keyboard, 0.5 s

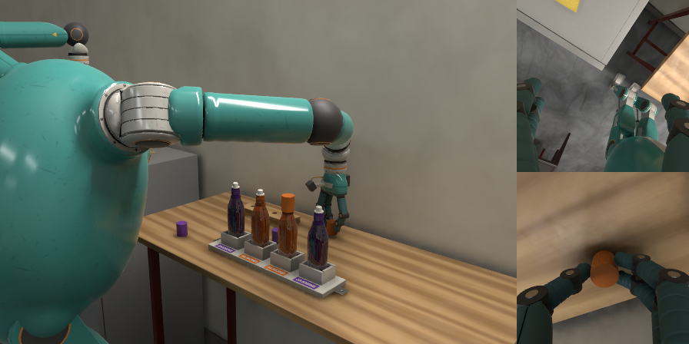R 201 472 1208, 0 100 0, -44 0 90, 23, tips 0 -21 146, 12 20 147, -12 20 147. L -536 205 1443, -1 100 -1, 97 0 -25, 126, tips 0 75 145, 12 -74 147, -12 -74 147. Base. Camera 501, 0 26 97, 100 0 0

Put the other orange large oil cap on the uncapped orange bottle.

R> a12 r45 s9 q9 x18 thumb 0 11 -3 index 0 -9 -2 middle 0 -4 -2
